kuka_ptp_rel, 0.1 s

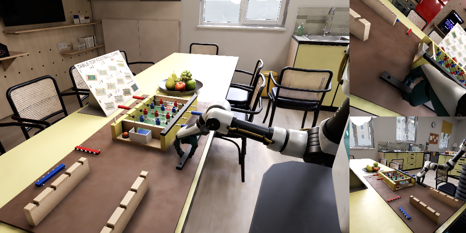R joints -1 30 106 29 -63 3, 451 -362 774, 1 0 -100, 100 10 1, 15, tips 15 30 124, 24 60 125, 7 60 126, -10 40 61, -21 40 55. Torso joints 335. Base. Camera 160 289 1286, 41 -79 -45, -89 -46 0

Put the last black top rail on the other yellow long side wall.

PTP_REL {A1 -0.50, A2 -2.49, A3 1.63, A4 -2.39, A5 -1.33, A6 -0.06}
GRIP(0.2)
SET_ring({ring_x 0.0, ring_y 0.0, ring_z -0.9})
SET_little({little_x -0.2, little_y 0.1, little_z -1.2})
